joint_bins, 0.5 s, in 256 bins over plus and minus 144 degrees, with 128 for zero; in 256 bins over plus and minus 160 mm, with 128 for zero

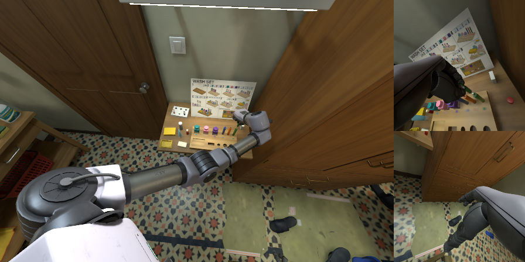R joints -41 21 129 5 -50 17, 270 -330 83, 0 0 -100, 100 0 0, 96, tips 15 -12 123, 26 105 124, 5 106 125, -16 106 122, -40 102 103. L joints 49 -17 38 -50 -75 76, 699 177 205, 5 5 -100, -56 -83 -6, 4, tips 15 -36 124, 21 -59 126, 5 -51 125, -12 -43 56, -28 -40 51. Torso joints 539. Base. Head 45 60. Camera 207 47 856, 35 36 -87, 71 -70 0

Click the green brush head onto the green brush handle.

128 128 128 128 128 128 255 128 128 128 128 128 128 128 128 128 128 128 128 128 128 128 128 128 126 128 129 129 0 128 128 128 128 128 128 128 128 128 128 128 128 128 128 128 128 128 128 128 128 128
